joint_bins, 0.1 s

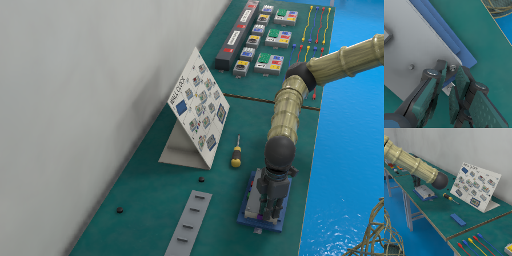R joints 52 21 95 114 -127 -96 59, 503 107 64, 3 0 -100, -50 86 -1, 16. Torso joints 823. Base. Camera 480 1161 1105, 20 -79 -58, -97 -25 0

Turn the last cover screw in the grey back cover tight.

135 127 121 128 133 133 90 35 128 128 128 128
